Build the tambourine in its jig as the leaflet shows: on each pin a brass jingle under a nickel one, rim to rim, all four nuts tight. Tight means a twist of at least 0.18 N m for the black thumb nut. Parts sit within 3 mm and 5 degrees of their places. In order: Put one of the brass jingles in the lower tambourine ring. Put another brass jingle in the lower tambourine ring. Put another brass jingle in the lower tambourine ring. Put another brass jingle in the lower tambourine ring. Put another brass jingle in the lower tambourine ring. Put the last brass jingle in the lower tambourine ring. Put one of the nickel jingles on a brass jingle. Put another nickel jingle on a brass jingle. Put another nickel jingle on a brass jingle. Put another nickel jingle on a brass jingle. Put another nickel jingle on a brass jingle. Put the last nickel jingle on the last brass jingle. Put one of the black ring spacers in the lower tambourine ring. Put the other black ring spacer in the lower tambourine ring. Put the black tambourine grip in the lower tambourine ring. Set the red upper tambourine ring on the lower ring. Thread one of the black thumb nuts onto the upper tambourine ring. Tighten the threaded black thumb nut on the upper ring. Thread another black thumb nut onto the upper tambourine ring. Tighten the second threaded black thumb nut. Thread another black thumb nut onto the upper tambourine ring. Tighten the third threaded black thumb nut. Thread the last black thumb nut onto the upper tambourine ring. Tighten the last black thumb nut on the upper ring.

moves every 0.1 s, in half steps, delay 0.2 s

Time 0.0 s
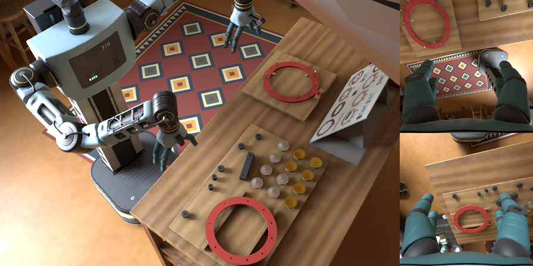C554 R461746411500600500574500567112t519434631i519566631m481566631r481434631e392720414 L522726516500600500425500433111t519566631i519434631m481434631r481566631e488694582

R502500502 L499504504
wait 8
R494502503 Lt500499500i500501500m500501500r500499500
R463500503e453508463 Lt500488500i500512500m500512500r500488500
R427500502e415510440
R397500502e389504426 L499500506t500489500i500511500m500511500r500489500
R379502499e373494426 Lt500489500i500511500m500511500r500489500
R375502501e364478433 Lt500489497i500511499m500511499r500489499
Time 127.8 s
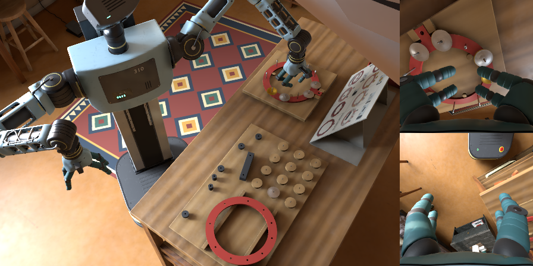C554 R389757401500600500592500538112t519434631i519566631m481566631r481434631e315722417 L573789513501600501412501453030t518523609i519477609m481477609r481523609e518690549

L455500359
L455500359
L457502361
L456500367
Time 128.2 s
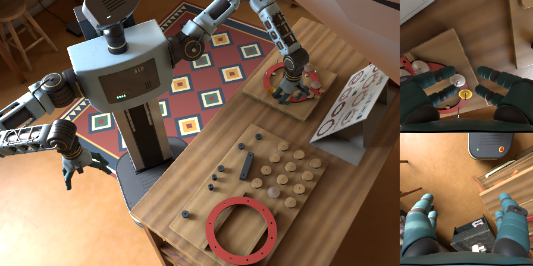C554 R389757401500600500592500538112t519434631i519566631m481566631r481434631e315722417 L566789490501600501412501453030t518523609i519477609m481477609r481523609e524692543

L458500377
L460500392498500500500e556670457
L470500409500496500500
L475502416498494500500
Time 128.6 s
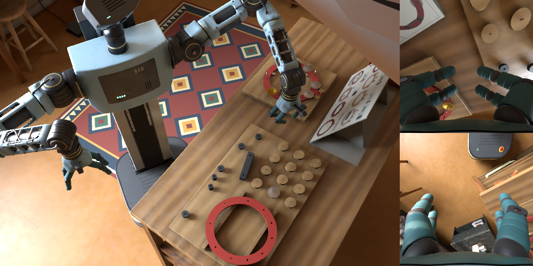C554 R389757401500600500592500538112t519434631i519566631m481566631r481434631e315722417 L560789468501600501412501453030t518523609i519477609m481477609r481523609e532702535

L477502418
L469504405
L460502383
L454500364498502498500
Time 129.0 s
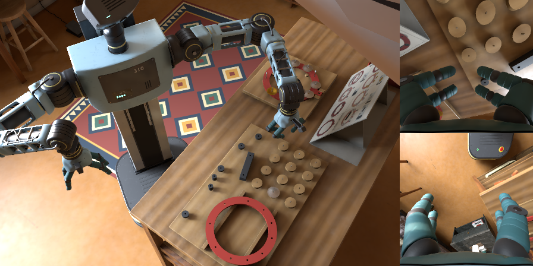C554 R389757401500600500592500538112t519434631i519566631m481566631r481434631e315722418 L556789453500600501413500451030t518523609i519477609m481477609r481523609e538731530

L451498356
L451500354
L451506356
L452522362498500498500
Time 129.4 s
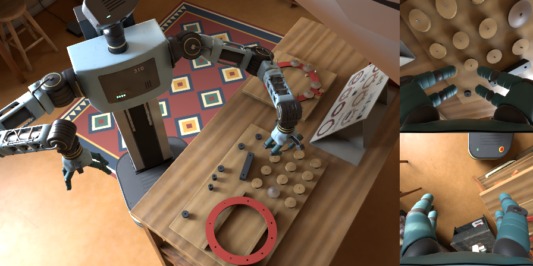C554 R389757401500600500592500538112t519434631i519566631m481566631r481434631e315722417 L551790434499600500413500450030t518523609i519477609m481477609r481523609e535750509

L455542371
L464562396
L474576428
L485564462
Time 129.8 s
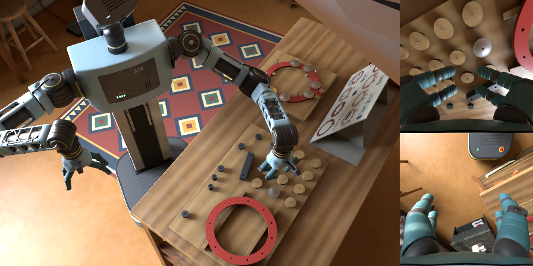C554 R389757401500600500593500538112t519434631i519566631m481566631r481434631e315721418 L544792412499600501414500450030t518523609i519477609m481477609r481523609e528754487

L492542487
hold
L497508504498500498500
hold
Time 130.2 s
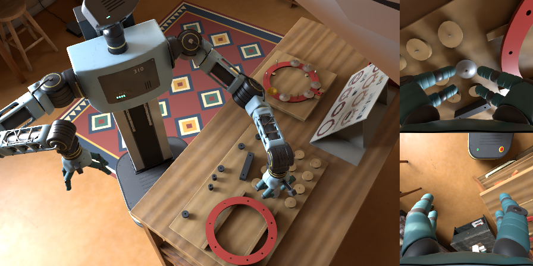C554 R389757400500600500593500538112t519434631i519566631m481566631r481434631e315721418 L541802402500600501414500450030t518523609i519477609m481477609r481523609e523755478

hold
L499514504
L499528504
L499534506
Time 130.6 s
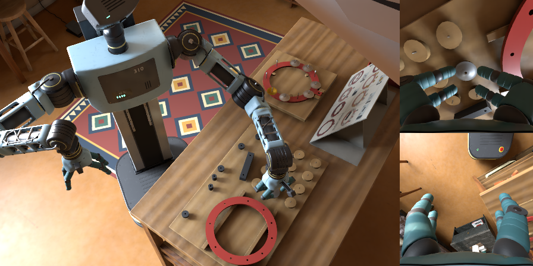C554 R389757401500600500593500538112t519434631i519566631m481566631r481434631e315721418 L541803402501600500414501450030t518523609i519477609m481477609r481523609e523755479

L499528506
L499518506
hold
hold
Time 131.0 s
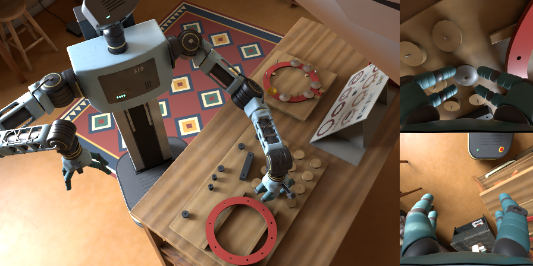C554 R389757401500600500592500538112t519434631i519566631m481566631r481434631e315721418 L542807402501600500414501450030t518523609i519477609m481477609r481523609e522756478

hold
hold
Lt500489500i500511500m500511500r500489500
Lt500498499i500503499m500502499r500497499
Lt500497500i500504500m500503500r500496500
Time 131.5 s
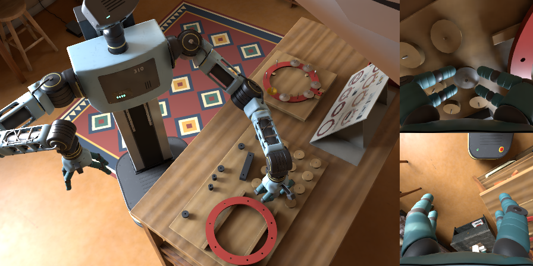C554 R389757401500600500592500538112t519434631i519566631m481566631r481434631e315721418 L542808402501600500414501450030t518523609i519477609m481477609r481523609e522757479

Lt500495500i500505500m500505500r500495500
Lt500495500i500505500m500505500r500495500
Lt500495500i500505500m500505500r500495500
Lt500499499i500502498m500502498r500498498
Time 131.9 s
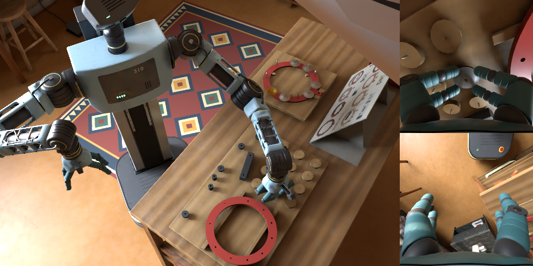C554 R389757401500600500592500538112t519434631i519566631m481566631r481434631e315721418 L542808402501600500414501450018t518517609i519483609m481482609r481517609e522757479

Lt500498498i500504497m500504497r500496497
L497490506
L499464506
L500432518
L502404541
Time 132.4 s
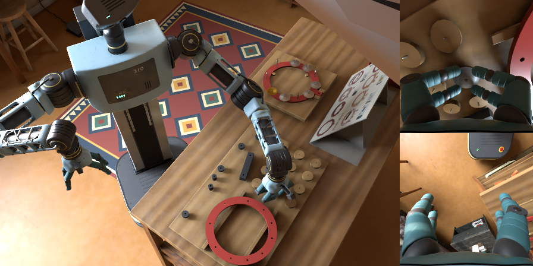C554 R389757401500600500592500538112t519434631i519566631m481566631r481434631e315722418 L542808402501600500414501450015t518515609i519484610m481484609r481516610e522757479

L506404572500502500500
L510422604e545486571
L514448629e553480600
L516472646502502502500e552474620
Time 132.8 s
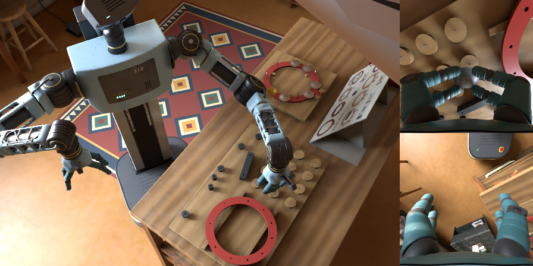C554 R389757401500600500592500538112t519434631i519566631m481566631r481434631e315721418 L542796406501600500413501450014t518515609i519485609m481484609r481516609e525755483

L517488654e542468631
L517498656e532458636
L516502660e525432641
L518502664e518380646
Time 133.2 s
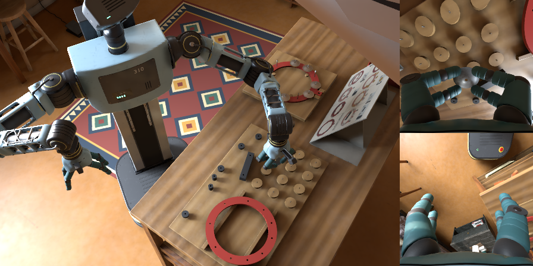C554 R389757401500600500592500538112t519434631i519566631m481566631r481434631e315722418 L545789426502600499413501451014t518515609i519485609m481484609r481515609e534751503

L514498659502504502500e509308628
L512496649e488274589
L510496645
L512494647
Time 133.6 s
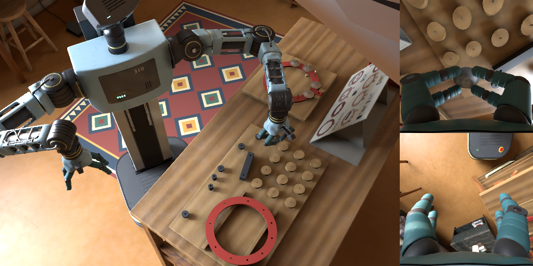C554 R389757401500600500592500538112t519434631i519566631m481566631r481434631e315722417 L547790450501600499412501452014t518515609i519485609m481484609r481515609e538732529

L515496652
L517498656
L519500656
L519500656500502500500
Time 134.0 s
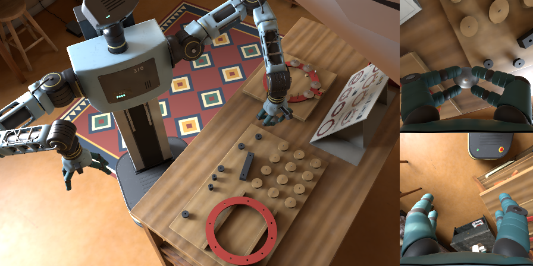C554 R389757400500600500593500538112t519434631i519566631m481566631r481434631e315721417 L549789471501600500412501453014t518515609i519485609m481484609r481515609e529698540

L517502656
L515508654
L514518645
L511532623
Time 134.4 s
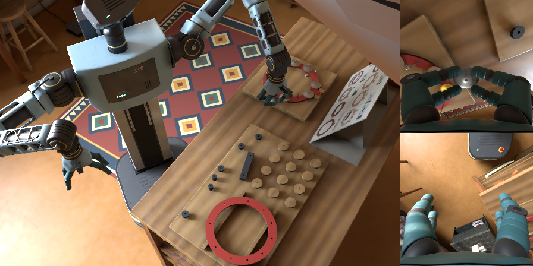C554 R389757401500600500593500538112t519434631i519566631m481566631r481434631e315721417 L552789495501600499411500454014t518515609i519485609m481484609r481515609e517687549

L509538592
L505530555
L502518529502502500500
hold
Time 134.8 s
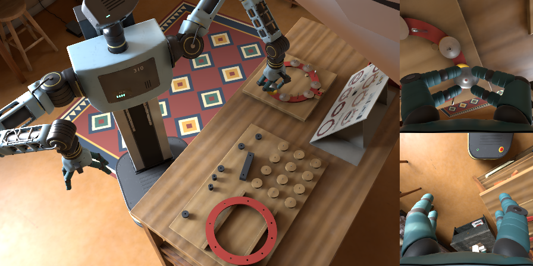C554 R389757401500600500592500538112t519434631i519566631m481566631r481434631e315722417 L554793515501600499411500454014t518515609i519485609m481484609r481515609e510685554

hold
L497500504
hold
L498504502
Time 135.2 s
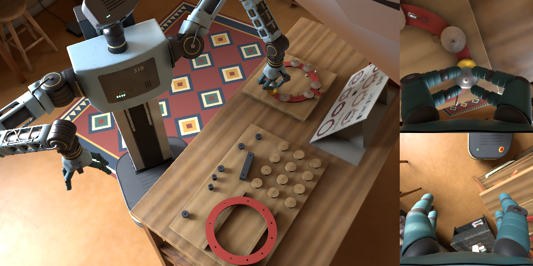C554 R389757401500600500592500538112t519434631i519566631m481566631r481434631e315722417 L555795518501600500411500455014t518515609i519485609m481484609r481515609e511686555

L498514502
L498524502
L498532502
L498536502
L498534502
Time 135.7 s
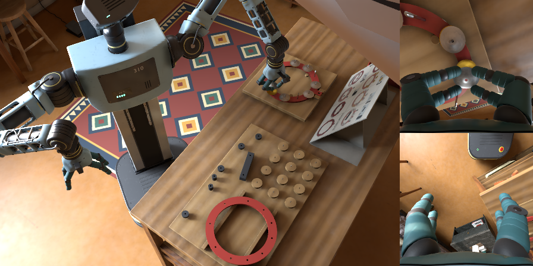C554 R389757401500600500592500538112t519434631i519566631m481566631r481434631e315721417 L554797518501600500411500455014t518515609i519485609m481484609r481515609e512686554

L497528504
L497522504
L499516504
hold
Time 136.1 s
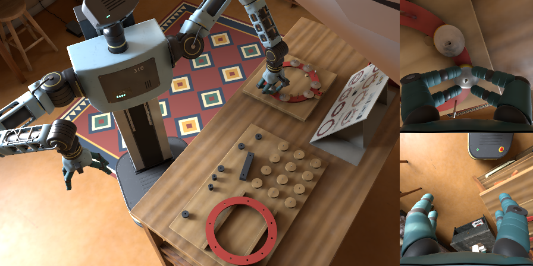C554 R389757401500600500592500538112t519434631i519566631m481566631r481434631e315721417 L554802518500600500411500455014t518515609i519485609m481484609r481515609e515689553

hold
hold
hold
hold
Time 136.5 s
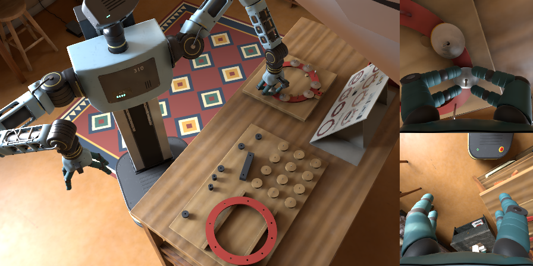C554 R389757401500600500592500538112t519434631i519566631m481566631r481434631e315721417 L554804518501600500411500455014t518515609i519485609m481484609r481515609e516690552

Lt500501499i500499499m500500499r500500499
Lt500505500i500495500m500496500r500505500
Lt500507500i500493500m500494500r500507500
Li500493501m500493501
Li500496500m500496500
Li500499500
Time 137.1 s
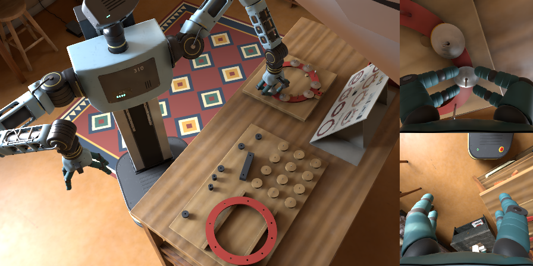C554 R389757401500600500592500538112t519434631i519566631m481566631r481434631e315721417 L554804518501600500411500455024t518520609i519480609m481480609r481520609e516690552

hold
L498490502
L496462499500504500500
L489436488500510500500
L471422462500520500500
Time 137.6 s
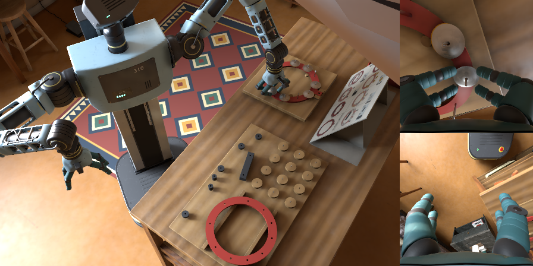C554 R389757401500600500592500538112t519434631i519566631m481566631r481434631e315722417 L554803518501600500411500455028t518522609i519478609m481478609r481522609e516689552

L451426433500528500500
L434446406500532500500
L424468391500534500500
L419486384500536502500
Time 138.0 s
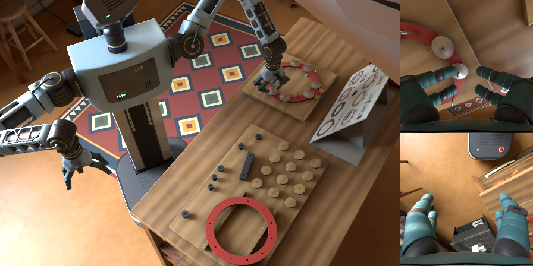C554 R389757401500600500592500538112t519434631i519566631m481566631r481434631e315721417 L550792511501600500407501464028t518522609i519478609m481478609r481522609e510685554

L415496381500536502500
L415500381500536502500
L415502381498536500500
L415502381498536502500
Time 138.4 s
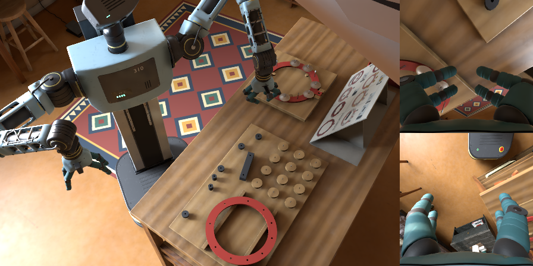C554 R389757401500600500592500538112t519434631i519566631m481566631r481434631e315721417 L538789493501600500402501482028t518522609i519478609m481478609r481522609e513683550

L415502381498536502500
L415502381498536502500
L417500386498536500500
L426500393496532499500
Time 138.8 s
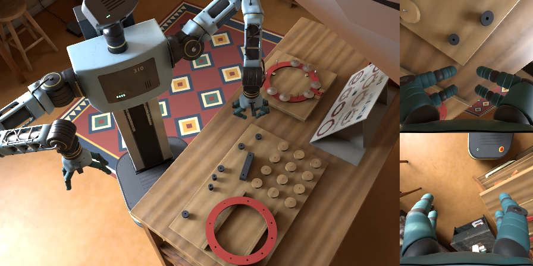C554 R389757401500600500592500538112t519434631i519566631m481566631r481434631e315721417 L525789474501600501400501502028t518522609i519478609m481478609r481522609e524691542

L431500398496528501500e539808404
L432500396496526501500e503802379
L424502391498530502500e475746343
L413506381498536498500e466664320
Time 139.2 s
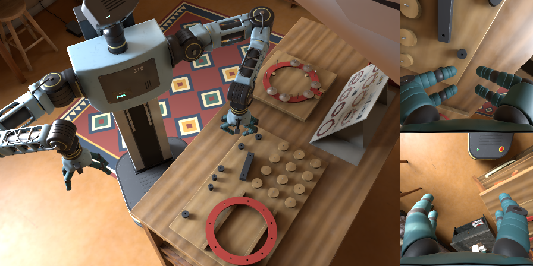C554 R389757401500600500592500538112t519434631i519566631m481566631r481434631e315722417 L514789456500600500402500520028t518522609i519478609m481478609r481522609e537721532

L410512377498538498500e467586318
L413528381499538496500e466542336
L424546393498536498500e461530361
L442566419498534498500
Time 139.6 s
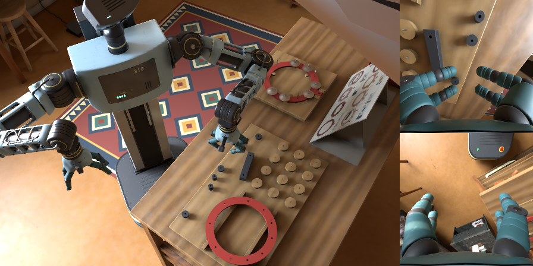C554 R389757400500600500592500538112t519434631i519566631m481566631r481434631e315722417 L502790438499600500407499536028t518522609i519478609m481478609r481522609e534752510

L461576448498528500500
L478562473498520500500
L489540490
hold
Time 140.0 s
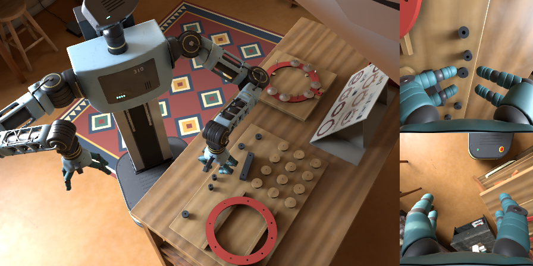C554 R389757400500600500593500538112t519434631i519566631m481566631r481434631e315722417 L493799425500600500414500551028t518522609i519478609m481478609r481522609e529756493

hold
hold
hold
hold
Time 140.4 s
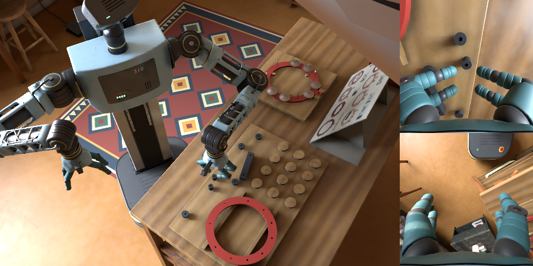C554 R389757401500600500592500538112t519434631i519566631m481566631r481434631e315722417 L492803424500600500416500554028t518522609i519478609m481478609r481522609e528758492

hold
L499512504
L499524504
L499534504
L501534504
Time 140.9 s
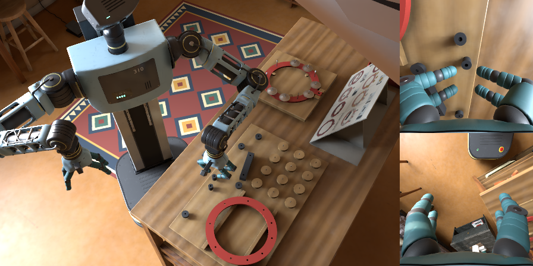C554 R389757401500600500592500538112t519434631i519566631m481566631r481434631e315722417 L492803424500600500416500554028t518522609i519478609m481478609r481522609e528758493

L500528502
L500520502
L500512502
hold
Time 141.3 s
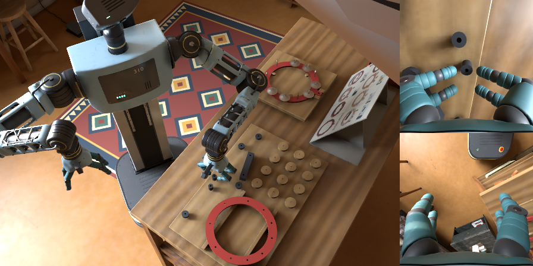C554 R389757401500600500592500538112t519434631i519566631m481566631r481434631e315722417 L492808424500600500416500554028t518522609i519478609m481478609r481522609e528759493

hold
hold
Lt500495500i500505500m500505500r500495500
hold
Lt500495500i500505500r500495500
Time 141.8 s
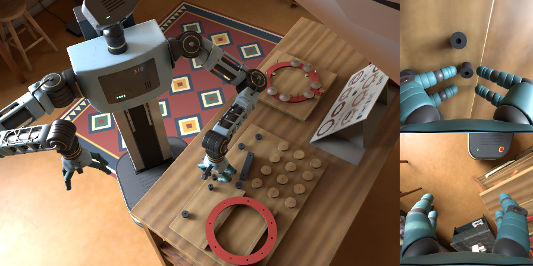C554 R389757401500600500592500538112t519434631i519566631m481566631r481434631e315722417 L492809424500600500416500554028t518522609i519478609m481478609r481522609e527760494

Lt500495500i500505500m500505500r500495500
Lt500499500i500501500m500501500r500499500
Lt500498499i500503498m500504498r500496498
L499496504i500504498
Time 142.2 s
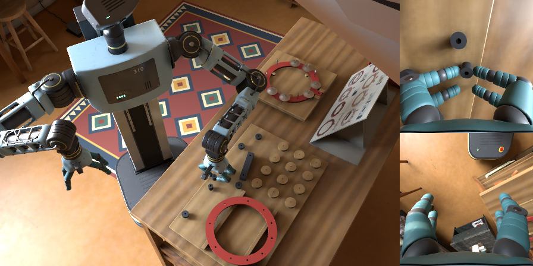C554 R389757401500600500592500538112t519434631i519566631m481566631r481434631e315722417 L492809424500600500416500554016t518516609i519484609m481483609r481517609e527760494

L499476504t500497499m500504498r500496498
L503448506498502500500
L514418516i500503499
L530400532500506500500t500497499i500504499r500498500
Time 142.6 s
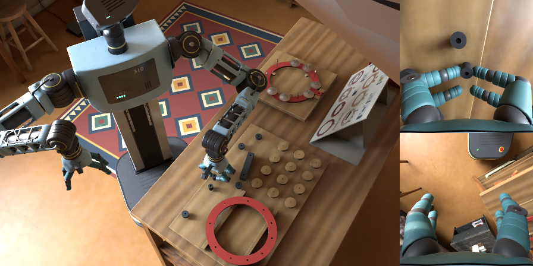C554 R389757401500600500592500538112t519434631i519566631m481566631r481434631e315722417 L492808424500600500416500554013t518515608i519485608m481486607r481513607e527760494

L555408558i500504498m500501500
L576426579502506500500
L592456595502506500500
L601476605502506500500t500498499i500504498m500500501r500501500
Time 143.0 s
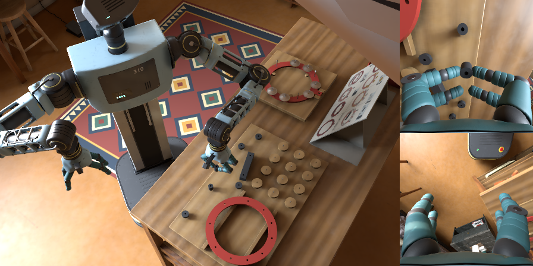C554 R389757400500600500592500538112t519434631i519566631m481566631r481434631e315722417 L496795427500600499417501556012t518514609i519485609m481488607r481511607e531754496

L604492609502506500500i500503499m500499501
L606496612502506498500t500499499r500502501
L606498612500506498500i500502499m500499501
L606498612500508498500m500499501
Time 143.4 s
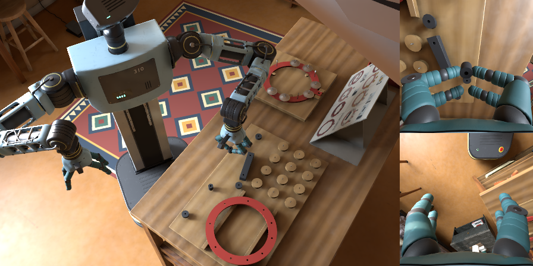C554 R389757401500600500592500538112t519434631i519566631m481566631r481434631e315722418 L510789442500600499419501559012t519514609i519485609m481488607r481511607e538742516

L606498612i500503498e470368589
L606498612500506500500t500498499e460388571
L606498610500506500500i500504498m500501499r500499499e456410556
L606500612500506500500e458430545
